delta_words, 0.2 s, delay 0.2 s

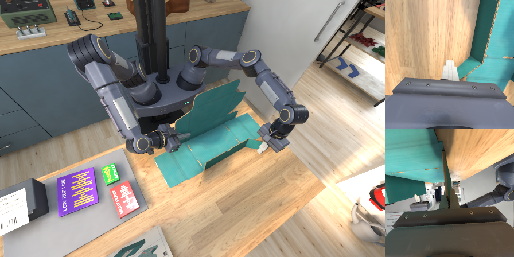R 39 647 413, 78 40 48, -52 -1 85, 3. L 362 653 356, -10 99 -10, -52 3 86, 0. Base. Camera 714, 8 82 57, 99 -10 0

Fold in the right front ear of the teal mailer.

R down 7 away 1 tipnear 1 tipleft 1 close 2 L right 9 down 32 away 58 tipaway 2 ccw 5 tipleft 2 B500500500
